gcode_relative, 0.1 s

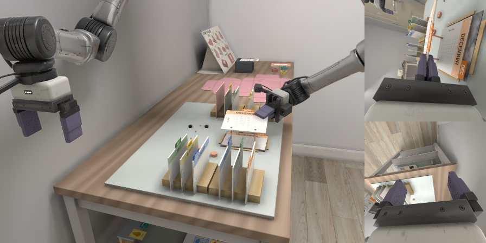R 580 -222 1005, 0 0 -100, 0 -100 0, 94. L 89 135 867, 79 -57 -23, -28 0 -96, 3. Base. Camera 949 199 1224, -85 -34 -40, -34 94 -6

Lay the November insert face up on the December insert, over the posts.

T2 G91 G1 X0.0 Y0.0 Z-4.1 A0.0 B0.0 C0.0 S0.0
